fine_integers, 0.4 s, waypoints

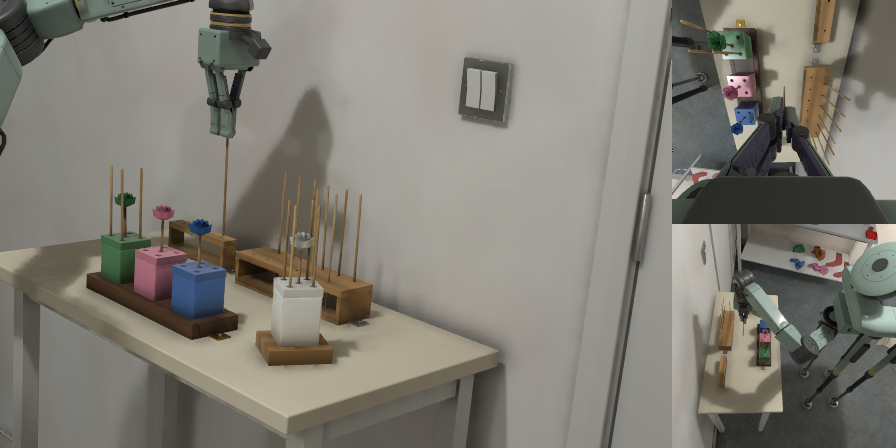R 683 17 276, 1 0 -100, 100 2 1, 2. Base. Camera -317 -1263 520, 68 69 -23, 72 -68 8
68313,1690,27616,21984,22336,147,248,0,0,0

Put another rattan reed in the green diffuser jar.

58662,12362,27357,22053,22385,38,0,-24,10,0
